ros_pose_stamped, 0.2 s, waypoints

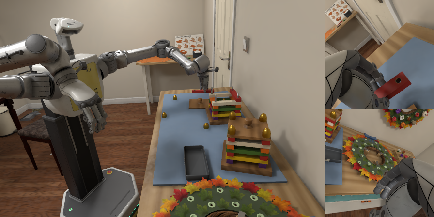R 544 -341 260, 0 0 -100, 98 -17 0, 30, tips 15 28 134, 25 73 135, 7 74 135, -11 74 132. L 615 535 72, 0 -1 -100, 28 -96 1, 19, tips 16 -33 134, 25 -68 135, 7 -69 135, -12 -68 132. Base. Camera 1020 -729 558, -46 78 -42, 88 47 -8
right_pose: {position: {x: 0.5443, y: -0.3407, z: 0.2602}, orientation: {x: 0.766, y: 0.642, z: -0.001, w: 0.002}}
right_gripper: {position: 0.0297}
right_thumb: {thumb_x: 0.0148, thumb_y: 0.0276, thumb_z: 0.1338}
right_index: {index_x: 0.0249, index_y: 0.0733, index_z: 0.1355}
right_middle: {middle_x: 0.0066, middle_y: 0.0736, middle_z: 0.1355}
right_ring: {ring_x: -0.0114, ring_y: 0.0743, ring_z: 0.1316}
left_pose: {position: {x: 0.6154, y: 0.5346, z: 0.0715}, orientation: {x: 0.990, y: 0.139, z: 0.000, w: 0.003}}
left_gripper: {position: 0.0188}
left_thumb: {thumb_x: 0.0158, thumb_y: -0.0335, thumb_z: 0.1338}
left_index: {index_x: 0.0254, index_y: -0.0684, index_z: 0.1353}
left_middle: {middle_x: 0.0069, middle_y: -0.0686, middle_z: 0.1349}
left_ring: {ring_x: -0.0116, ring_y: -0.0680, ring_z: 0.1317}
base: {forward: 0.0000, left: 0.0000, turn_left: 0.000}

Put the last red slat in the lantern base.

right_pose: {position: {x: 0.5441, y: -0.3411, z: 0.2602}, orientation: {x: 0.766, y: 0.642, z: -0.001, w: 0.002}}
right_gripper: {position: 0.0300}
right_thumb: {thumb_x: 0.0147, thumb_y: 0.0277, thumb_z: 0.1338}
right_index: {index_x: 0.0249, index_y: 0.0732, index_z: 0.1355}
left_pose: {position: {x: 0.6239, y: 0.5167, z: 0.1106}, orientation: {x: 0.998, y: 0.066, z: -0.001, w: 0.003}}
left_gripper: {position: 0.0044}
left_thumb: {thumb_x: 0.0178, thumb_y: -0.0547, thumb_z: 0.1268}
left_index: {index_x: 0.0238, index_y: -0.0557, index_z: 0.1314}
left_middle: {middle_x: 0.0066, middle_y: -0.0630, middle_z: 0.1330}
left_ring: {ring_x: -0.0115, ring_y: -0.0643, ring_z: 0.1307}
base: {forward: 0.0000, left: -0.0001, turn_left: 0.000}
